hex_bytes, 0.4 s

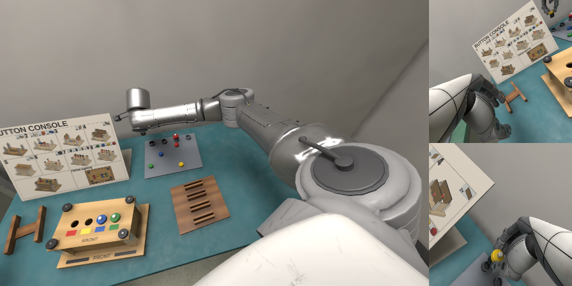R -333 560 609, -1 100 0, -54 -1 84, 21, tips 15 31 134, 26 68 136, 7 68 135, -11 45 62. L -629 523 75, 0 100 0, 39 0 -92, 44, tips 14 -20 134, 25 -80 135, 6 -81 135, -10 -43 71. Base. Head -38 47. Camera 1516, 0 73 68, 100 0 0

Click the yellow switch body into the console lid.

B5A45468580A7F86CFF0E80080E7F47F47F38018008008007F381B7F8800800800800800800934800800800800800800800800800800800800800800800800800
